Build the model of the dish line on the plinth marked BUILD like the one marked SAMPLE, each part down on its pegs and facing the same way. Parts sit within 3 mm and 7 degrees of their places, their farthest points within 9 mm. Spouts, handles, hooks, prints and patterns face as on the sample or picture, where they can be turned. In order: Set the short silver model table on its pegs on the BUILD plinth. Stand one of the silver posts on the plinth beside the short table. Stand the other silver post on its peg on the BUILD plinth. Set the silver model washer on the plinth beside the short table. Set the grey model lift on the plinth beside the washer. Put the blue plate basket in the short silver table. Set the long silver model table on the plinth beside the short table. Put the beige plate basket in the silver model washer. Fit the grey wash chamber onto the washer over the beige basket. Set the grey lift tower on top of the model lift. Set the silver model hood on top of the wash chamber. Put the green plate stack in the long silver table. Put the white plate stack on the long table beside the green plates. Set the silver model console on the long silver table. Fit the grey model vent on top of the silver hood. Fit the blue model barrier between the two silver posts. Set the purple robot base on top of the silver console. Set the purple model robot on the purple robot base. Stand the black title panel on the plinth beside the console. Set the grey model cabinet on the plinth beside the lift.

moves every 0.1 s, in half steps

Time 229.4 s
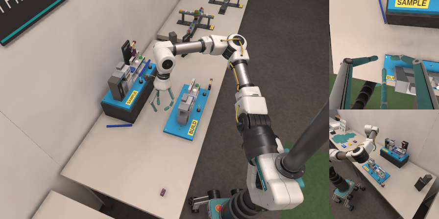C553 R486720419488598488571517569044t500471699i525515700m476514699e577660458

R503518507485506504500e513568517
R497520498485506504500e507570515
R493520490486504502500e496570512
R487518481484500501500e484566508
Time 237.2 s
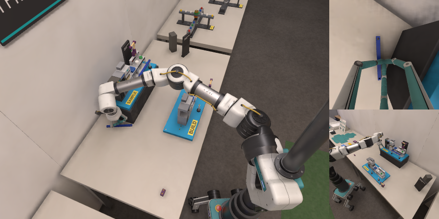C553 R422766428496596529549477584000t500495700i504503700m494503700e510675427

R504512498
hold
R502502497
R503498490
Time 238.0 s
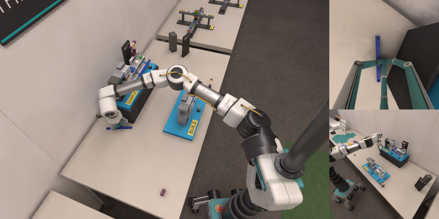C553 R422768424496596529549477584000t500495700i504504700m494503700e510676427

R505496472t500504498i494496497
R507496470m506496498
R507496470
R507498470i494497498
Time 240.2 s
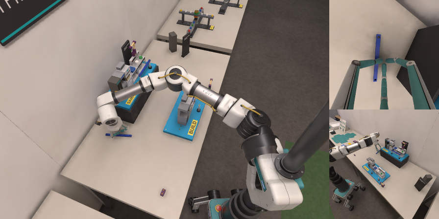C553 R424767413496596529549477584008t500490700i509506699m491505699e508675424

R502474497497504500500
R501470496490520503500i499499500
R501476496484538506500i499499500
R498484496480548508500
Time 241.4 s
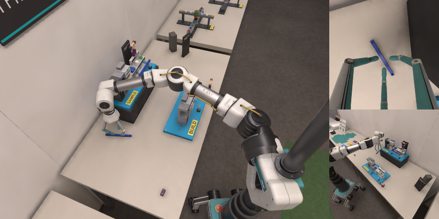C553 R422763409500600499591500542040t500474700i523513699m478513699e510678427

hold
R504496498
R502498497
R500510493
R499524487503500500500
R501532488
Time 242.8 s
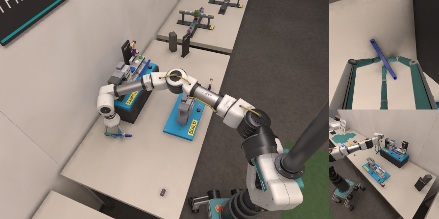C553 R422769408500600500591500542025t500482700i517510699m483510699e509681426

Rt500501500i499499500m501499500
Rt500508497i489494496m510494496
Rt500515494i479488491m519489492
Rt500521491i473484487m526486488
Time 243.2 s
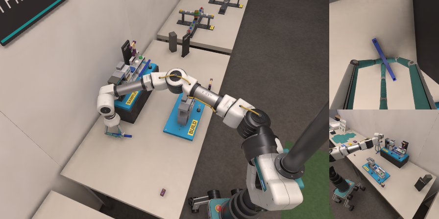C553 R422770408500600500591499542007t500492697i512509699m494499696e509681426

Rt500517493i473482486m520493492
Rt500516494i472478485m519498493
Rt500514496i475477487m520494492
Rt500514495i477477487m521494491
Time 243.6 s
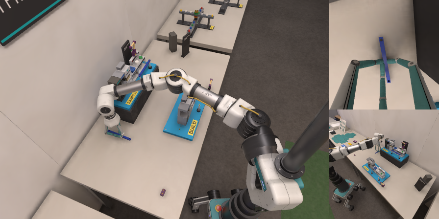C553 R422770408500600500591499542006t500492697i509510698m494497696e509681426

hold
Rt500516494i478477487m521497491
R502494497
R502478497
R502456497i479476487m522498491
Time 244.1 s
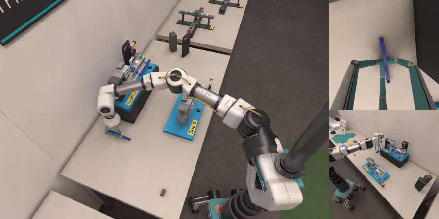C553 R422769408500600500591499542006t500492697i509509698m494497695e509680426

R501434498
R503420500
R503414500t500515494i479476487m523499491
R504412498
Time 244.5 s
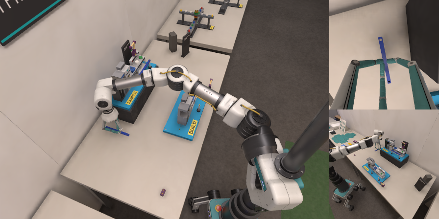C553 R422756408500600500591500542006t500492697i510509698m494497695e510675427

R506412499i479475487
R510412500
R524416507t500516494i478477487m520495492
R544422514500502500500
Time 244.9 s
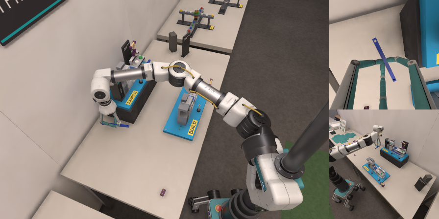C553 R423743408500600500591500542006t500492697i513506699m495498695e512669427

R577436530500510500500t500515495i475479487
R607448543500520500500
R632460556501534498500e611494589
R643468558501546498500i474480486e617506587
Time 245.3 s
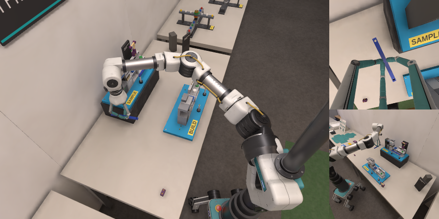C553 R440731416499600501595500532007t500491698i513506699m495497696e526666440

R647472559501556498500e627516581
R647472559501562498500e624530571
R647472559501566498500e623540561
R646470561501566498500e625550553
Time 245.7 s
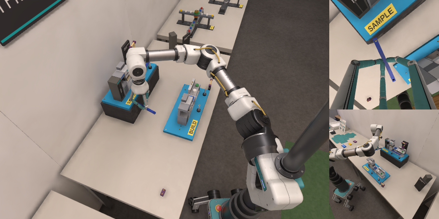C553 R463727425499600501600501501006t500491698i512506699m495497696e550670454

R646472561501566498500
R641474557501562498500
R606480541500546497500t500515495i473481486
R564486524501528496500
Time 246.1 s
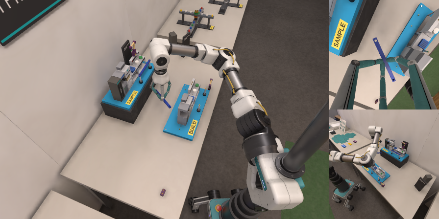C553 R490722437499600502591501460006t500491698i512507699m495497696e570681461

R533490512501516496500
R524492507501512498500i473479485
R526492509501510498500
R526494509501510498500
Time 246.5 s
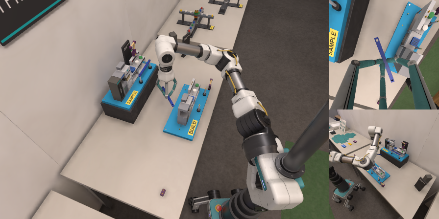C553 R496721439501600502587500452006t500491698i511507699m495497696e574683461

R524494507501510498500
R524494507500510500500
R527492507500510500500
R527492507500510500500
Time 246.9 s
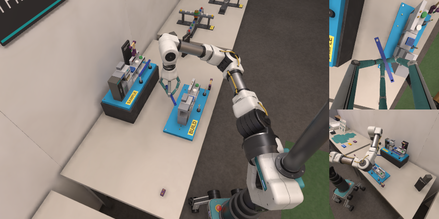C553 R500720441501600502584500446006t500491698i511507699m495497696e577685461

R526494509500510500500
R526492509502512501500t501514494i473480485
R550488519502522501500
R587482533502538501500
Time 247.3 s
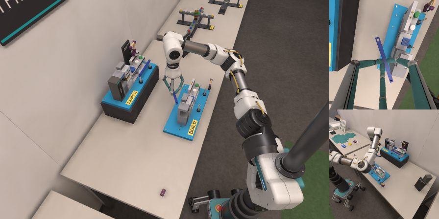C553 R505720444501600502579501439006t500491698i511508699m494497696e582685462

R620480549502548501500e637466488
R640482556502552501500e667448472
R638496555502546501500e679426453
R629518550500534500500e671416436
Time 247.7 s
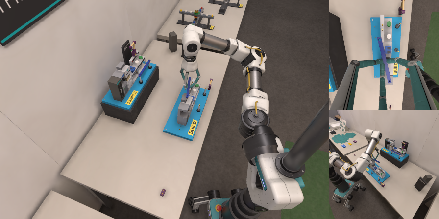C553 R528718453501600503558502418006t500491698i510508698m494496696e610677458

R609536544500522500500t501515495i475478486m521497491e642416429
R584550533e605444440
R560558526
R544568517
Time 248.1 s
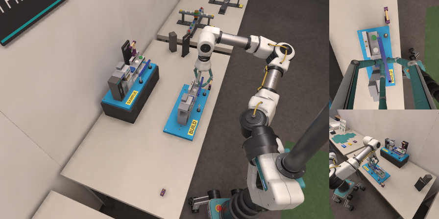C553 R543725460501600503550502413006t500491698i510508698m494496696e631666447

R532574513502500501500
R524578507
R515574503t501515495i476477486m522498491e513520495
R509564501e504520501
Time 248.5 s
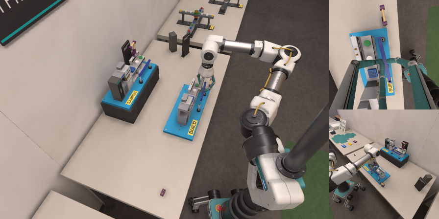C553 R549740462501600503550502413006t500491698i510508698m494496696e637668444

R503548500
R501526498
hold
hold
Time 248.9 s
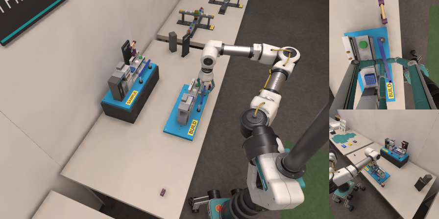C553 R550747463501600503550503413006t500491698i510508698m494496696e637670444

Ri477477487m522499491
hold
hold
hold
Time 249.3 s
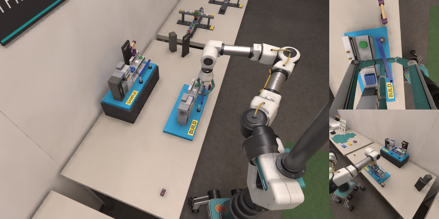C553 R550747463501600503550503413006t500491698i511507699m495497696e637670444

R500498497
Rt501514495m523499490
hold
hold
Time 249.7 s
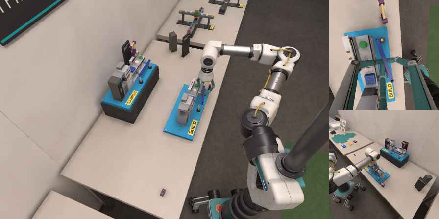C553 R549747463501600503550503413006t500491698i512507699m495497695e637670444

R497496498501508496500
R497494498502514494500t501515495i474479486m519495492
R495496497503518492500
R497498498503520492500
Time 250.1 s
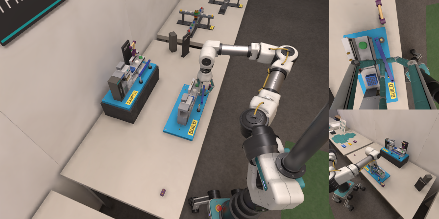C553 R549746463504600504544502410007t500491698i512506699m495497695e635668445

R498500496503520492500t501515494i473480485
R497502498503518495500
R498500496502512497500
hold
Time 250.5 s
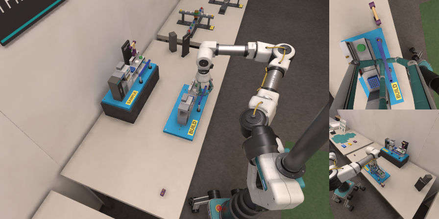C553 R549747462508600505534502406006t500491698i511507699m495496695e632667447

Ri475478485m518496492
hold
hold
R501500498500496500500t501515495i475478486m519497492
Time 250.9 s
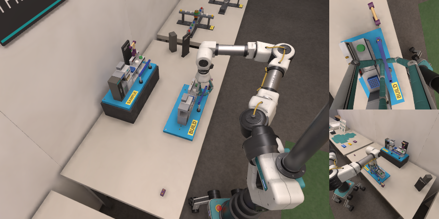C553 R549747462508600505533502406007t500491698i511507698m494496695e631667447

R503504500497490500500
R503508500497490500500
R503510500
R501510498
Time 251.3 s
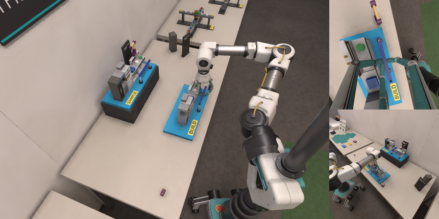C553 R549748463508600504537501407007t500491698i511507698m495496695e632667447

R500510497e498508503
R500512497t501515495i476478486m520498492e497512505
R501512498
R501508498
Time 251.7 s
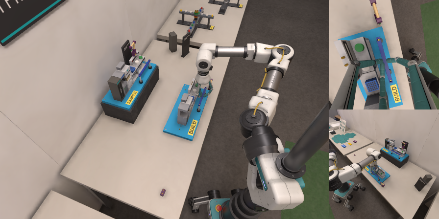C553 R549751463508600504538501407006t500491698i511507698m495496695e631668447

hold
R501504498
hold
hold
R501500498t500507497i488488494m510500496
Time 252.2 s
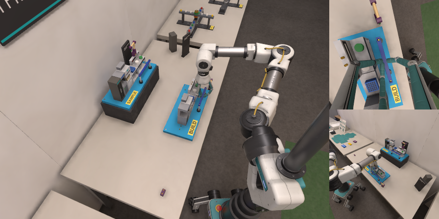C553 R549751463508600504538501407007t500491698i511507698m495496695e631669447

R501498498t500501500i500500501m500500501
Rt500499500i501500500m499500500
R501496498t500498500i501500500m499501500
R501480496i501500499m499501499
R499456494t500498500i502500500m498502500
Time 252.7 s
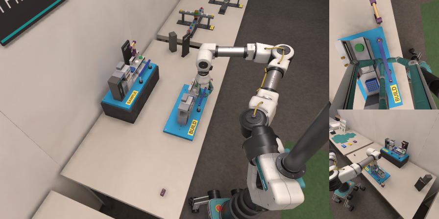C553 R549750463508600504538501407011t500488698i513509699m492497696e631668447

R496420485t500491501i508504500m490510502
R490392473500498500500t500487501i511505500m486513503e490488503
R480378449t500489501i508504501m488512503e478476506
R467382422500496500500t500499500i499499500m498504501e465458507
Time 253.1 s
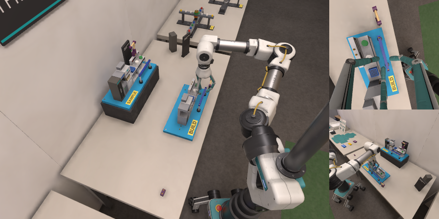C553 R547734459508600504538501408037t500476699i523514699m479510698e630665447

R453406395500486497500m502501501e451438509
R443436373500470497500e431450517
R438468360498450496500e410488536
R437492354497434498500e388536553
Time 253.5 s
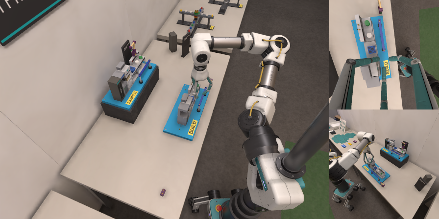C553 R538720438508599506553501415031t500478699i519511699m481511699e619657450

R437508354496422499500e359568559
R440514364496422499500e344582553
R457510398497440498500e374566535
R475506435497464498500e421542517
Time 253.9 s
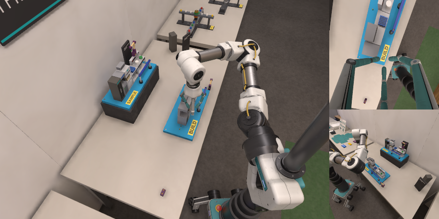C553 R528722417507599508583499444031t500478699i519511699m481511699e592670460

R488500465498480499500e460526508
R493500475497486500500
R492500477499486502500
R491500474500488500500
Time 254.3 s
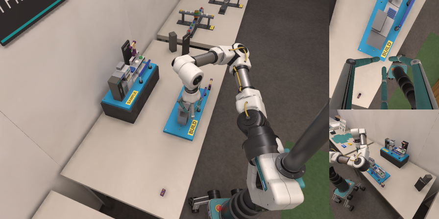C553 R525723410506600507590498457031t500478699i519511699m481511699e583675461

R491500474500488500500
R491500474498488499500
R491500474498486499500
R491500474500486500500
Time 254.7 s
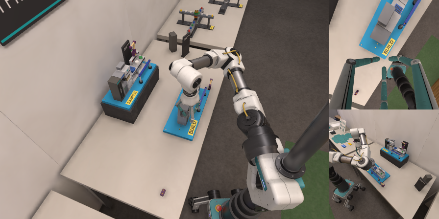C553 R523724406506600507593497464031t500478699i519511699m481511699e575681461

R491500474500486500500
R491500474500488500500
R491500471498486499500
R482502453498472499500e450506491
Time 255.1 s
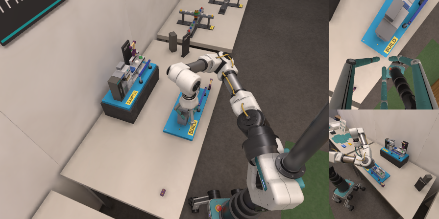C553 R521724401505600507596497472031t500478699i519511699m481511699e567687460

R471506427498456499500e424488482
R462508406498444499500
R453512387496434499500e378498457
R446516370494424498500e369490446
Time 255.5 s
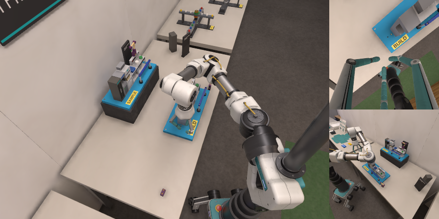C553 R515726387504600508600496504031t500478699i519511699m481511699e547686455

R441516359493416500500e373466433
R441514356494414501500e382454428
R442516358493412500500e394452421
R441520359493414500500e400468413
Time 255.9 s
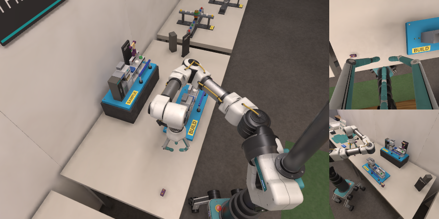C553 R503729362502600506584496554031t500478699i519511699m481511699e523679440

R440528361492420501500e406492408
R441540362492430501500e411514401
R446560370493446500500
R449578382494464501500
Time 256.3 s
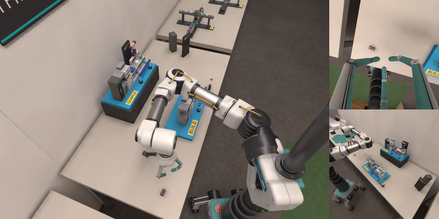C553 R492737337501600502552498585031t500478699i519511699m481511699e505679421

R460596408496480502500
R473606434
R487594463
R496570482
